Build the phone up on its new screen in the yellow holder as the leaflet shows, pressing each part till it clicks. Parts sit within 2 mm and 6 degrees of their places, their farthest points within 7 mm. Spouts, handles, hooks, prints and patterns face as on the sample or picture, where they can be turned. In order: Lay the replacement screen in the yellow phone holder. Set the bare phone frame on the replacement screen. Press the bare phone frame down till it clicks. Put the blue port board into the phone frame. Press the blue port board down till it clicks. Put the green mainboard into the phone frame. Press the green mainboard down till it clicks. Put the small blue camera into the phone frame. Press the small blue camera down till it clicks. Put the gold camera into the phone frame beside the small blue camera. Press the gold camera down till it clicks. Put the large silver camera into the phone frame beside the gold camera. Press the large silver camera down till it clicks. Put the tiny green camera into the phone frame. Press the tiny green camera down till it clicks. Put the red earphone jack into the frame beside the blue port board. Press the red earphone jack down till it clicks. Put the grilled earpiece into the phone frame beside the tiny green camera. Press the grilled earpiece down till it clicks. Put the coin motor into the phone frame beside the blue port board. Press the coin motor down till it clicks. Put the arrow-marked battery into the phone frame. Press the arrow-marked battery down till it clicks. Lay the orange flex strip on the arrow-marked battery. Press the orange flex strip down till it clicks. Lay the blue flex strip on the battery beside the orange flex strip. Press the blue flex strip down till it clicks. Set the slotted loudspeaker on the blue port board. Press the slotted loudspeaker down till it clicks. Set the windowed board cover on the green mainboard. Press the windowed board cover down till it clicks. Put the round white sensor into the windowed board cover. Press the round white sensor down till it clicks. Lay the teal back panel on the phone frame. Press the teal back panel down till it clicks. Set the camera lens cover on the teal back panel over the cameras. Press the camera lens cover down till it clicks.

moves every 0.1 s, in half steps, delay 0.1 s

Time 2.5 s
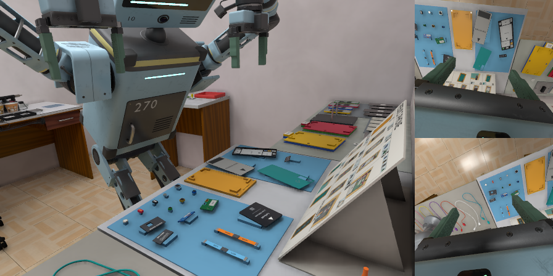C518 R442507374500600499569500572110e368463395 L524510433500600499569501572110e546473504

hold
B500498501
B500494504
B500487507
B500480511
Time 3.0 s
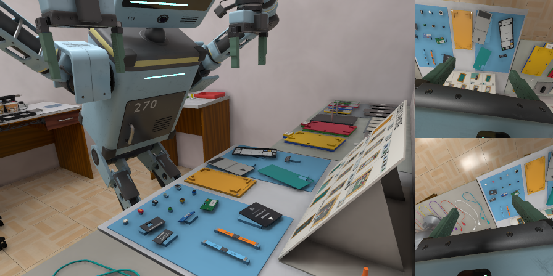C518 R442507373500600499568501573110e368463392 L524510432499600499568501573110e544473504

B499475514
B499471516
B500468518
B500466519
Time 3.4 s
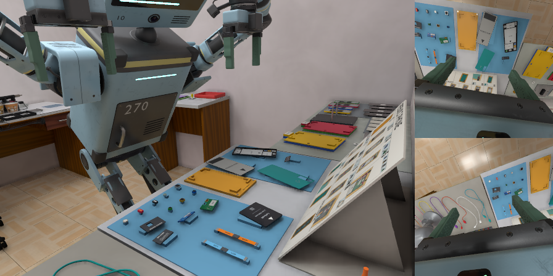C518 R440507366500600499565501576110e366463384 L519510428500600499565501576110e538473502

B500465519
B499466519
B499469518
B500471516
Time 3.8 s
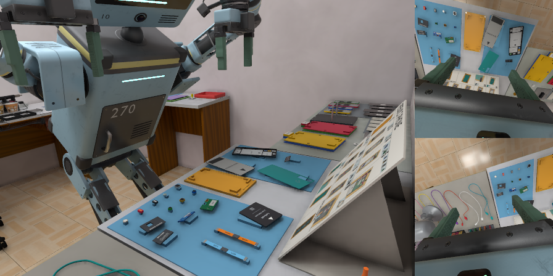C518 R438507354500600499560500580110e362463367 L513510422500600499560501580110e526473496

B500475514
B500480511
B500487508
B500493504
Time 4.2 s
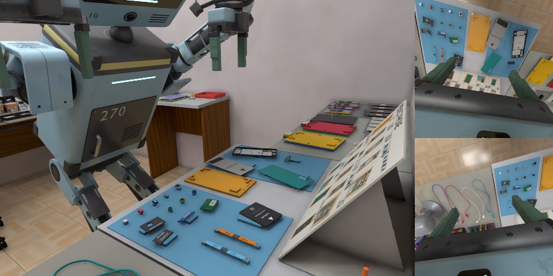C518 R437508348500600499557500582110e361463358 L510510418500600500557500582110e520473493

hold
hold
hold
hold
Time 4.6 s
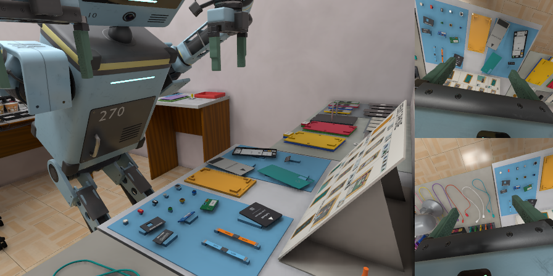C518 R437507348500600499557500582110e361463358 L510510419500600499557501582110e520473493

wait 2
R498500499
R495502496
R489504490501502498500
R483506485501504498500e482508500
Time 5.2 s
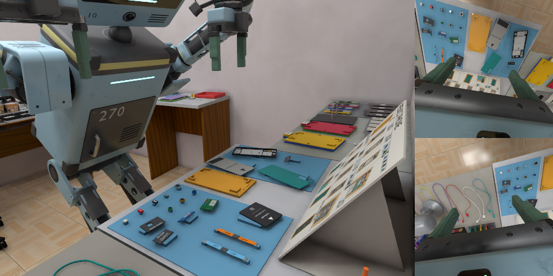C518 R437508348501600499557500582110e361463358 L510510419500600499557501582110e520473493

R478508481501504498500e477508502
R473512478499504497500e473514500
R468516473501506498500e468520498
R465520472502506496500e466524497
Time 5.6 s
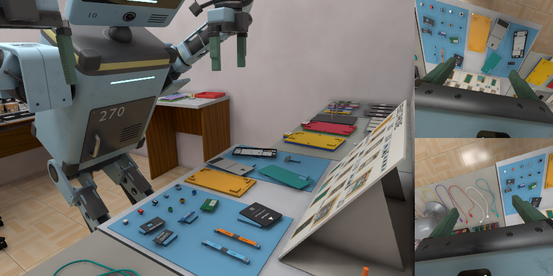C518 R430510342503600500561498580110e354467357 L510511419500600499557501582110e520473493

R462524473502504496500e462528497
R460530474504504497500e460534496
R460536474504504495500e460540496
R462544477504502495500e461546494
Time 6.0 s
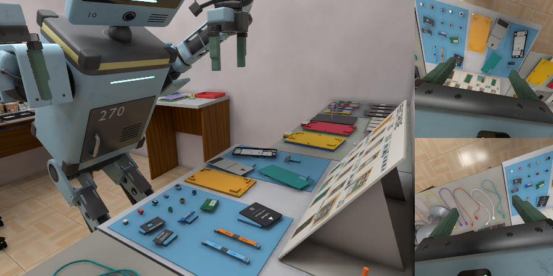C518 R423516337505600502563495578110e348472357 L510510419500600499557501582110e520473493

R465550481507502495500e463552493
R469554485509500495500e468554493
R476560490509496495500e471560490
R484566497509492495500e479562488
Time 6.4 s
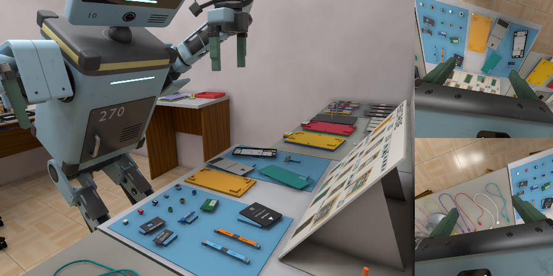C518 R415529333510599509562487577110e338487355 L510510419500600499557501582110e520473493

R494570504510490494500e485568486
R505572509510488494500e492570485
R514570516510486494500e502570483
R524570523509488495500e512574479
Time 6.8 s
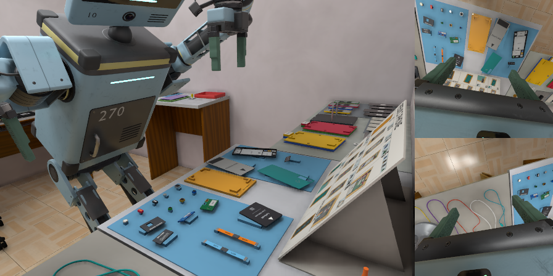C518 R415543334513598516555479581110e336498352 L510511419500600499557501582110e520473493

R538564527509492495500e522570477
R549558528511498496500e529568476
R557552530512504497500e540562477 Le500500500
R562546533512506499500e547550476
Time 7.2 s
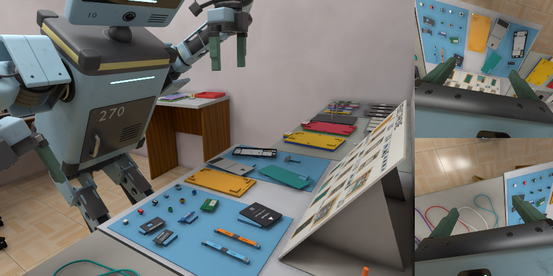C518 R425558340516595525552470580110e343516346 L510510419500600499557501582110e520473493

R569540536509506500500e559542475
R571534541507504504500e565538476
R568528542504502506500e569528478
R568522542e570516481
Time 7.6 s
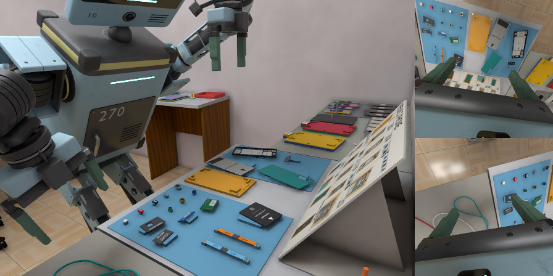C518 R440565349514594530555467577110e357524341 L510510419500600499557501582110e520473493

R565518541497500505500e569506482
R560514541495498506500e570500485
R555510538490498506500e566490488
R550506535488498505500e569484491
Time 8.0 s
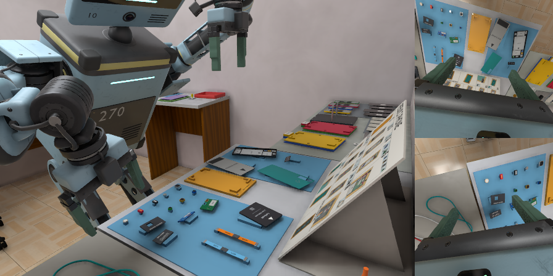C518 R452568356510596527555472578110e368525338 L510510419500600499557501582110e520473493

R545504531488498507500e563482493
R540504524488500507500e562480497
R534502521487500505500e552474499
R530500517485498504500e547472500
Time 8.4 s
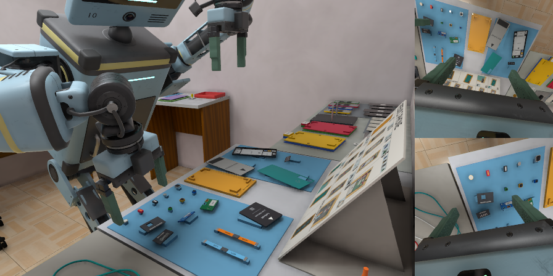C518 R463569363505598517556484581110e385520337 L510510419500600499557501582110e520473493

R526498515485498504500e546470502
R522498511487500505500e537472502
R517498506488500503500e530474503
R514498503488500503500e525478503
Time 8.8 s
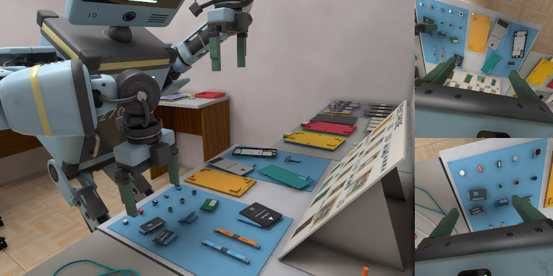C518 R468569365502600506556494583110e394514337 L510510419500600499557501582110e520473493

R512498503490500502500e521478503
R508498502493502501500
R506498501496502500500
R504500500497500501500
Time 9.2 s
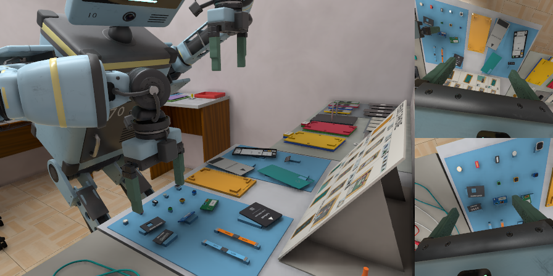C518 R469569365501600500557499582110e397511338 L510511419500600499557501582110e520473493

hold
hold
hold
L499510502500502500500
L500524504
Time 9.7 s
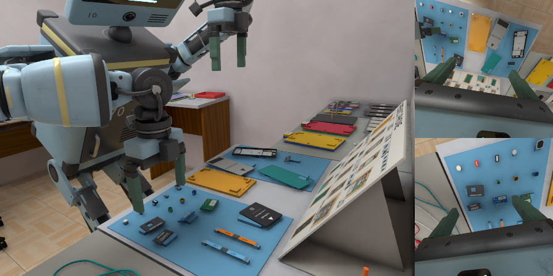C518 R470569365500600500557500582110e398511338 L510511419500600499557501582110e520474493

L501544512500504500500
L501562521500506500500
L500578531500506500500
L499586538500508500500e530534539
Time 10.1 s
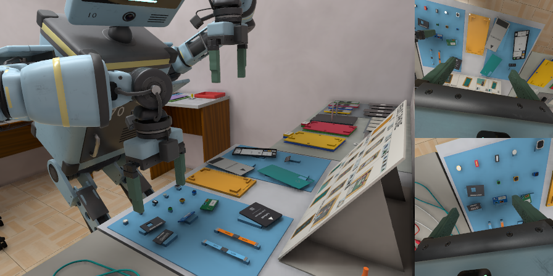C518 R470569365500600500557500582110e398511338 L510522422500600499560500580110e526480498

L499590542500508500500e528536538
L499590542502508501500e527542536
L500590540502506501500e524540534
L500590540500506500500e521540535
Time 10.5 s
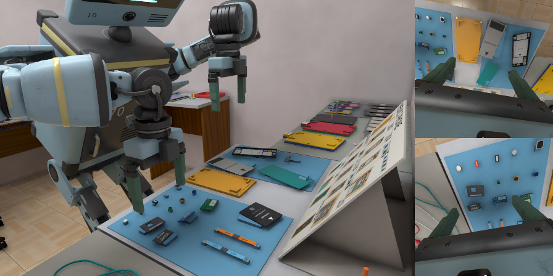C518 R470569365500600500557500582110e398511338 L510541431500600500565500576110e531488505

L499590538500508500500e518540531
L500590536499508502500
L500592531500506500500
L500592527500506500500
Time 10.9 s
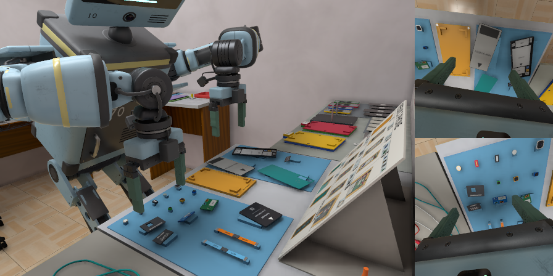C518 R470569365500600500557500582110e398511338 L510559438500600500568501573110e534495510

L499584520500506500500
L500572513500506500500
L499552506500506500500e502520496
L499532502
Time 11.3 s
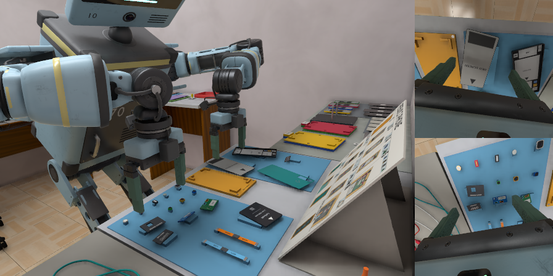C518 R470569365500600500557500582110e398511338 L510577442500600500571500570110e536505513

L500514500
hold
hold
hold
hold
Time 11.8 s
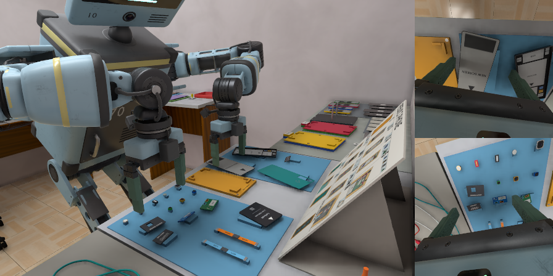C518 R470569365500600500557500582110e398511338 L510582443500600500572500569110e536507512

L497502501
L496506505
L496510505
L497512501
L500510500
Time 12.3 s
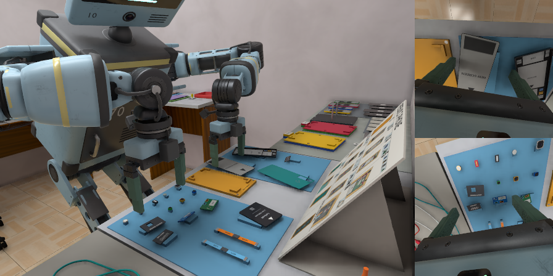C518 R470569365500600500557500582110e398511338 L509583443500600500572500569110e536507512

L500508500
hold
L500502500
hold
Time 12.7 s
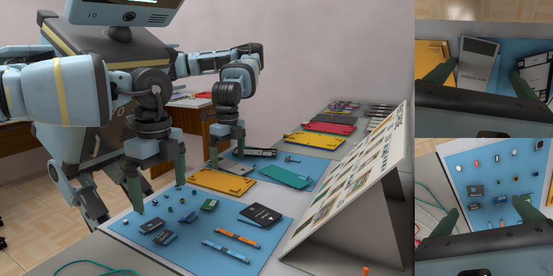C518 R470569365500600500557500582110e398511338 L509585443500600500572500569110e536508512

L500500500500500500460
L500500500500500500460
L500500500500500500460
L500500500500500500473
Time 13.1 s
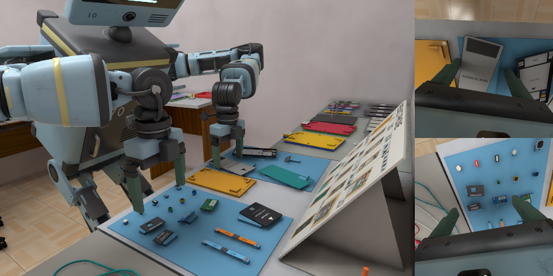C518 R470569365500600500557500582110e398511338 L509585443500600500572500569077e536508512

hold
hold
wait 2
L510500494500504500523
L520500487500510500500
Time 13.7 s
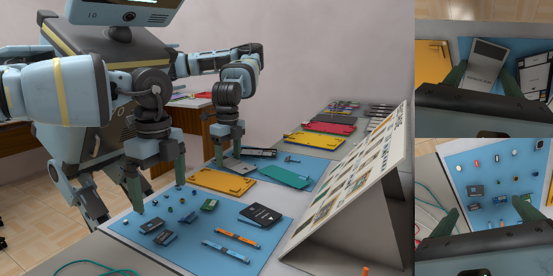C518 R470569365500600500557500582110e398511338 L510585443500600500573500568078e536508512

L525500485500512500500
L521500488500510500500
L512500493
hold
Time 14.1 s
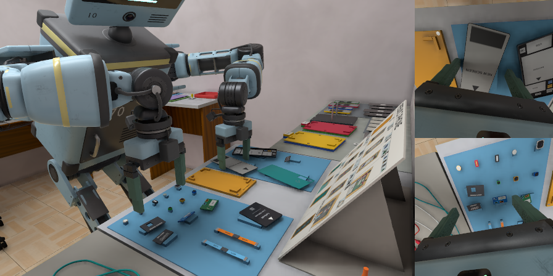C518 R470569365500600500557500582110e398511338 L514585440500600500577500563092e536509511

hold
L500502500
hold
hold
hold
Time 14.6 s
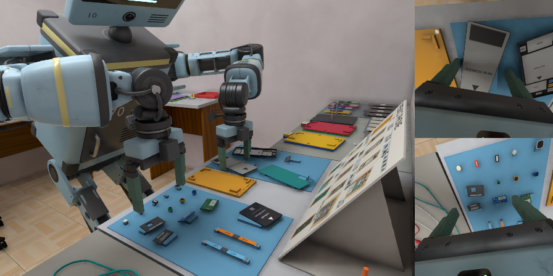C518 R470569365500600500557500582110e398511338 L514585440500600500577500563092e536509511

L500500500500500500472
hold
hold
hold
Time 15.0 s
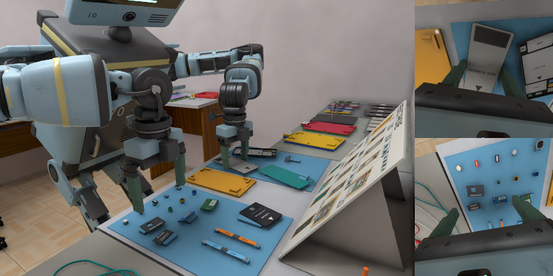C518 R470569365500600500557500582110e398511338 L514585440500600500577500563068e536509511

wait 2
L500490500
L497480496
L488478479500494500500
L477482460500488500500
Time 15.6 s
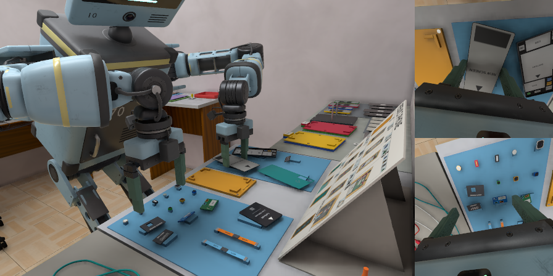C518 R470569365500600500557500582110e398511338 L514582440500600500577500564068e536508509

L465490436500482500500
L457496419500478500500e476500413
L453504415500476500500e468498406
L456510421498476499500e468506420
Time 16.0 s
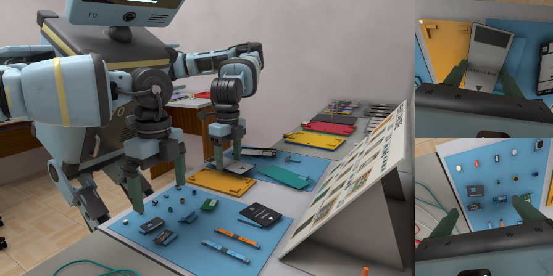C518 R470569365500600500557500582110e398511338 L507580427500600500569500573068e533507497

L469516445498482499500
L484516470500488500500
L495508487
hold
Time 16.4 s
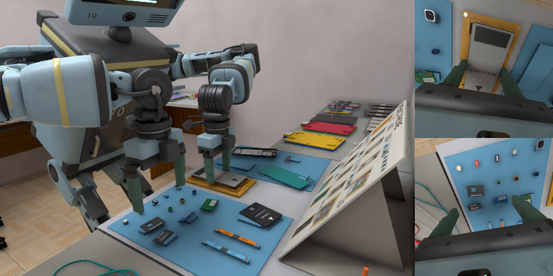C518 R470569365500600500557500582110e398511338 L500583414500600500557500582068e527510483

L500500500
hold
hold
L504500502500498500500
L505500503498498499500
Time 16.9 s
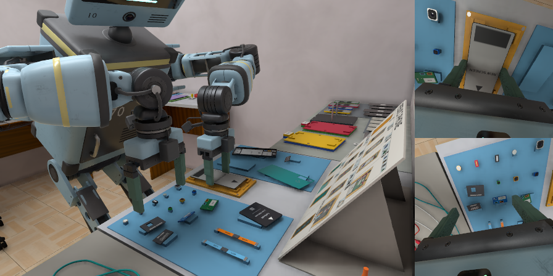C518 R470569365500600500557500582110e398511338 L500583414500600500557500582068e527510484

L503504504
L502508501
L500510500
L500508500
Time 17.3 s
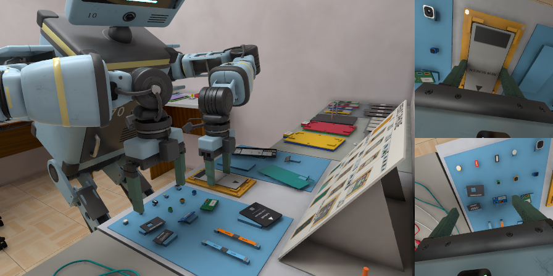C518 R470569365500600500557500582110e398511338 L501585415500600499557501582068e528510484

hold
L500504500500500500510
R500500500 L500504500500500500505
hold
hold
